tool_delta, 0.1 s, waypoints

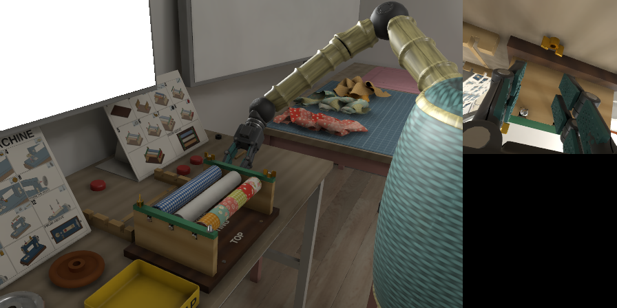R 35 572 1166, -38 57 -73, 90 3 -44, 45. Base. Camera 1394, 2 41 91, 100 -4 0

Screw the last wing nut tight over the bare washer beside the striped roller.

R510503515502500504500 B500500500
